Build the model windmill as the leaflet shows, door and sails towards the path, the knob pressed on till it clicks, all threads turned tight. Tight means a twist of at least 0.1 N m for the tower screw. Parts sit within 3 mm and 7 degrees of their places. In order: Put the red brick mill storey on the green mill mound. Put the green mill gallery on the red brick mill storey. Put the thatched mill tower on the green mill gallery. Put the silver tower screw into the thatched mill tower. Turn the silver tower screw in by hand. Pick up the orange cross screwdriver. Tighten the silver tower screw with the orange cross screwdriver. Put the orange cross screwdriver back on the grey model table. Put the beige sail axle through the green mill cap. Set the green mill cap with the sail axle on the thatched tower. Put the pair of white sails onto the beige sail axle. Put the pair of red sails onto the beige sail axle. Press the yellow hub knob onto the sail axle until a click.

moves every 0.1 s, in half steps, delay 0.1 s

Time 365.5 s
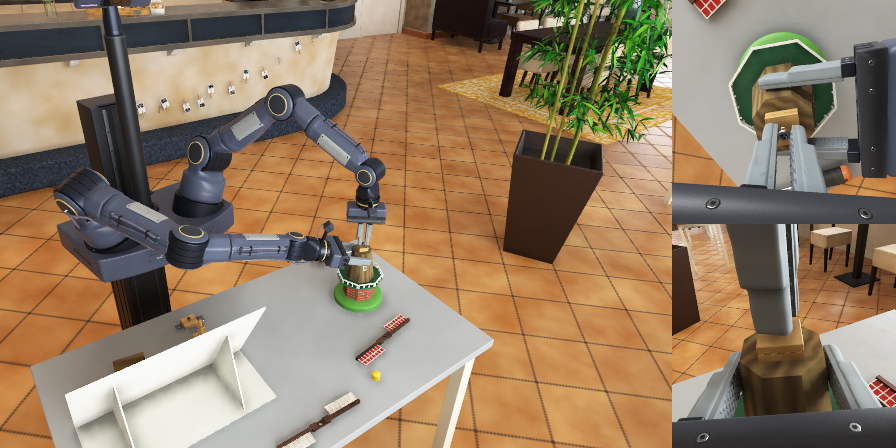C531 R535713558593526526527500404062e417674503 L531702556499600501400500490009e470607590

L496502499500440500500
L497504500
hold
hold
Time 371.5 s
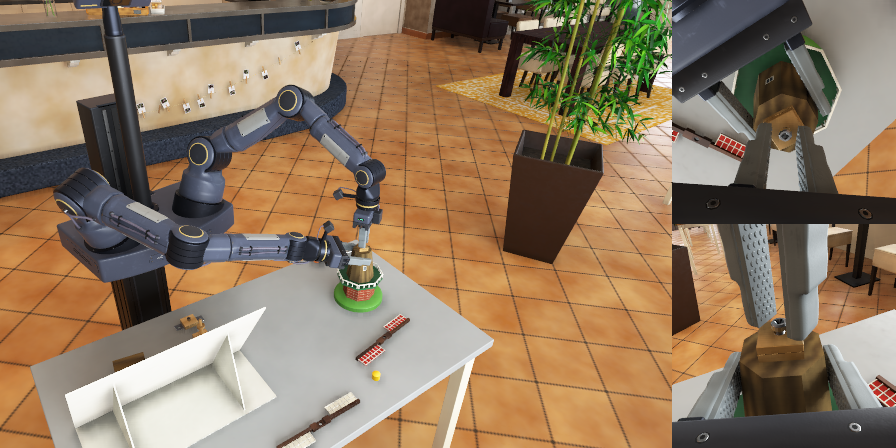C531 R535713558593526526527500404062e417674503 L532702556500600500523500597019e476611602

L497498500500388500500
L497498500500386500500
L497498500500388500500
L496498501500390500500
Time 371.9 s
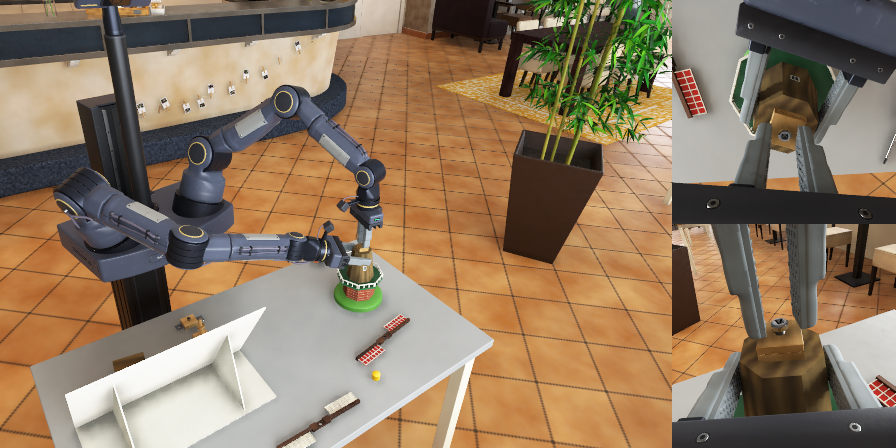C531 R535713558593526526527500404062e417674503 L532702556500600500444500583019e474609597

L496498501500390500500e493498482
L497498500500388500500
L497498500500386500500
L496498499500390500500
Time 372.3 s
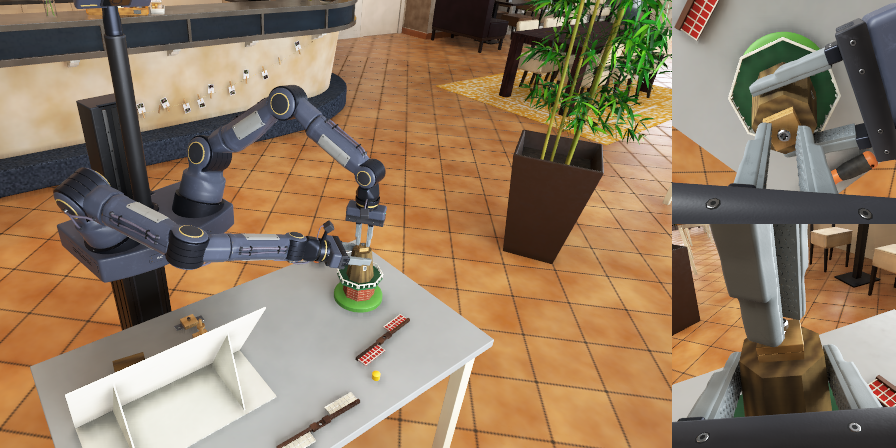C531 R535713558593526526527500404062e417674503 L532702557500600500401500514019e471608593

L494498500500396500500
L497498500500436500500
L497498500
hold
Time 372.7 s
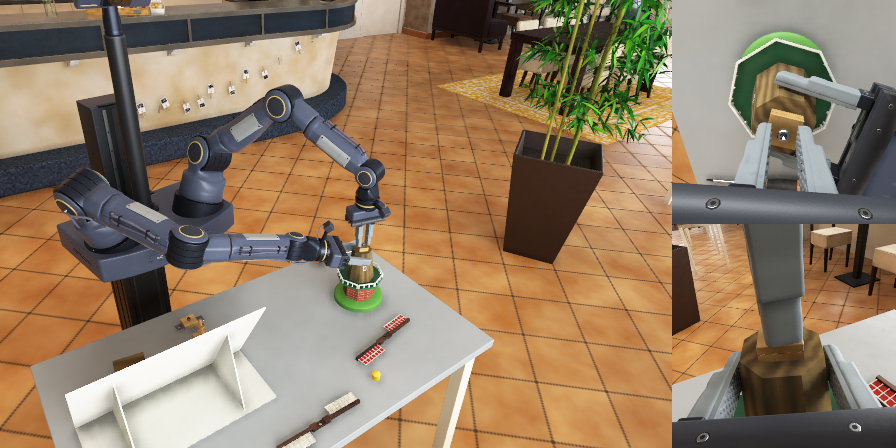C531 R535713558593526526527500404062e417674503 L532702556499600500410500456019e469607588

hold
L497496500501500499481
hold
L497498500
hold
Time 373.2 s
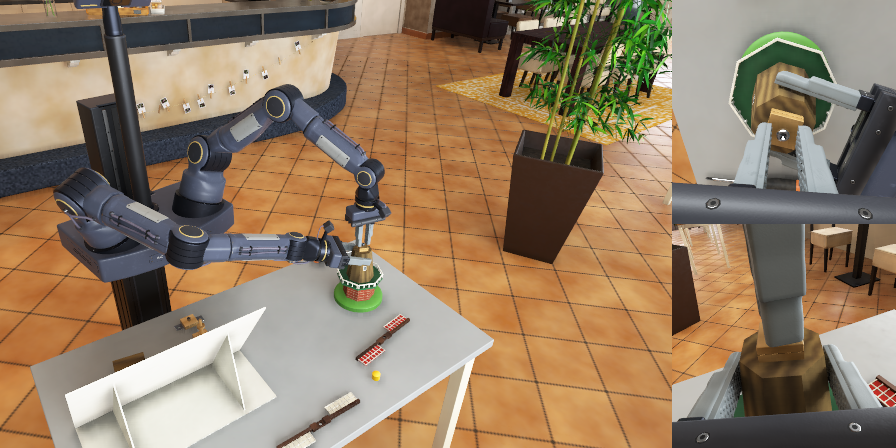C531 R535713558593526526527500404062e417674503 L531702556500600501410500456014e469607588

hold
hold
L496498499500508500500
L496498499500546500500
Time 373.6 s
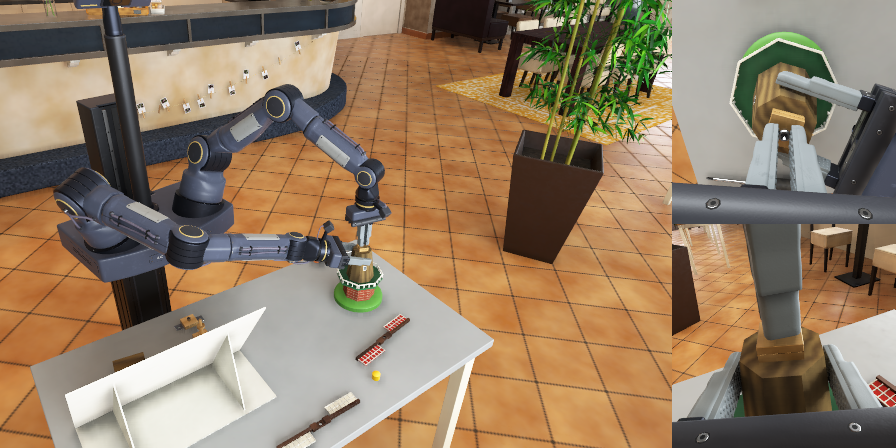C531 R535713558593526526527500404062e417674503 L532702557500600501410500456009e469607588

L497500500500588500500
L497498500500610500500
L497498500500610500500e519510529
L497498500500612500500
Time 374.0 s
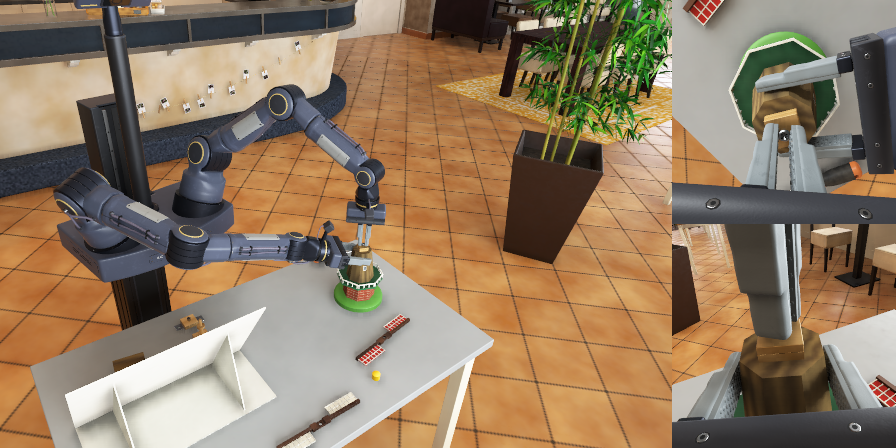C531 R535713558593526526527500404062e417674503 L532702557500600501402500519009e470607591

L497498500500612500500
L497498500500612500500
L497498500500610500500
L497498500500610500500
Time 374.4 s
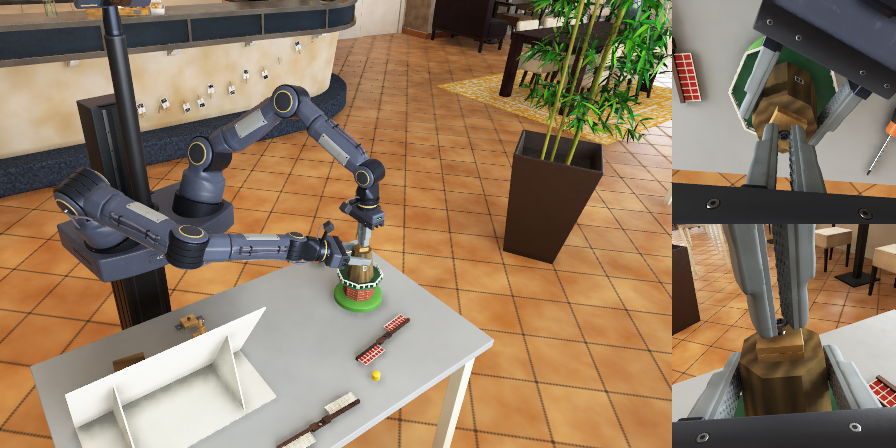C531 R535713558593526526527500404062e417674503 L532702556500600500448500585009e473609597

L496498499500612500500
L497498497500612500500
L497498497500610500500
L497498497500610500500
